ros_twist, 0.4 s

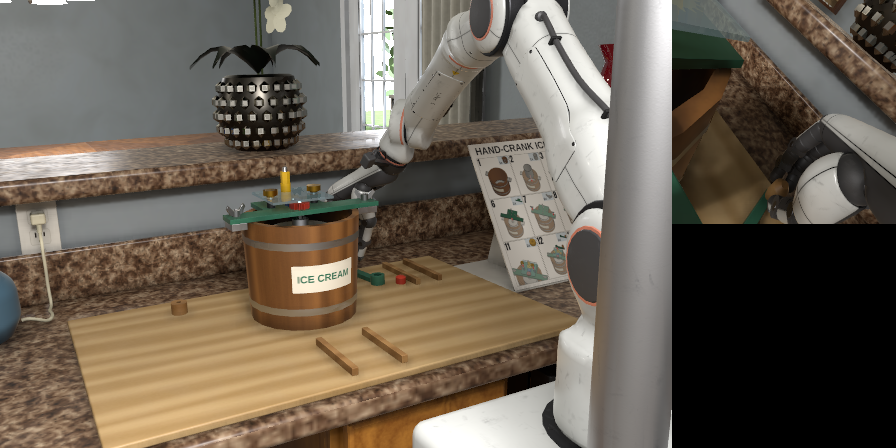R 803 -68 63, 0 1 -100, 93 38 1, 14, tips 21 49 176, 34 86 178, 8 83 177, -14 58 83, -30 58 75. Base. Camera -346 516 430, 88 -42 -24, -44 -90 -3

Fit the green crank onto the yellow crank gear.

twist: {linear: {x: 0.004, y: 0.004, z: 0.113}, angular: {x: -0.07, y: -0.01, z: -0.16}}
gripper: {position: 0.000}
thumb: {thumb_x: 0.000, thumb_y: 0.000, thumb_z: 0.000}
index: {index_x: 0.000, index_y: 0.000, index_z: 0.000}
middle: {middle_x: 0.001, middle_y: 0.002, middle_z: 0.002}
ring: {ring_x: -0.001, ring_y: 0.002, ring_z: -0.008}
little: {little_x: -0.001, little_y: 0.002, little_z: -0.006}
cmd_vel: {linear: {x: 0.000, y: 0.000}, angular: {z: 0.000}}
